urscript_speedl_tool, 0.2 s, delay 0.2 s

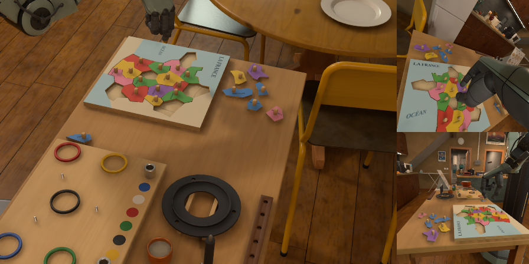R -72 871 1339, 1 100 0, 61 -1 -79, 8, tips 19 37 148, 21 76 150, 8 52 90, -14 48 79. Base. Camera 1019, 3 68 73, 100 -4 0

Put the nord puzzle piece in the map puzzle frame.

speedl(in_tool([-0.001, -0.001, 0.110, 0.00, 0.00, 0.00]), a=5)
rq_move(236)
set_thumb([0.000, 0.000, 0.000])
set_index([0.000, 0.000, 0.000])
set_middle([0.000, 0.000, 0.000])
set_ring([0.000, 0.000, 0.000])
set_base([0.000, 0.000, 0.00])
